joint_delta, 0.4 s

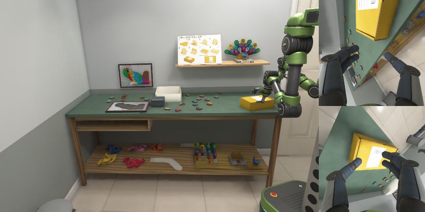R joints -8 14 114 -15 -114 -106, 534 -120 178, 4 44 -90, -36 84 40, 46, tips 0 -32 146, 12 31 147, -12 31 147. L joints -23 -11 131 -4 -111 20, 467 111 145, 77 -1 -64, -64 0 -77, 59, tips 0 39 145, 12 -37 146, -12 -38 146. Torso joints 636. Base. Camera -898 1359 703, 90 -29 -33, -32 -95 -4

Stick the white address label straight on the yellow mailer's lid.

R501500499500502500499t500500500i500500500m500500500 L519484538501478481501t500500500i500500500m500500500 B500500500
